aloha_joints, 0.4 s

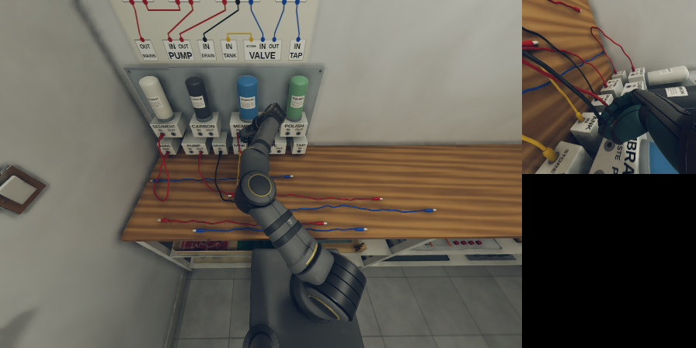R joints -52 71 -84 71 -67 -81 61, 618 213 1014, 43 -2 -90, 3 100 -1, 9, tips 11 30 103, 20 52 105, 5 50 105. Torso joints 573. Base. Head 0 52. Camera 15 160 1539, 61 0 -79, 0 -100 0
[-0.905, 1.242, -1.458, 1.234, -1.171, -1.409, 1.073, 0.11, 0.011, 0.030, 0.103, 0.020, 0.052, 0.105, 0.005, 0.050, 0.105, 0.573, 0.000, 0.000, 0.000, -0.001, 0.909]

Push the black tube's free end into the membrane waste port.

[-0.829, 1.272, -1.424, 1.128, -1.150, -1.376, 1.089, 0.00, 0.013, 0.045, 0.098, 0.018, 0.043, 0.102, 0.005, 0.042, 0.101, 0.573, 0.000, 0.000, 0.000, -0.001, 0.909]
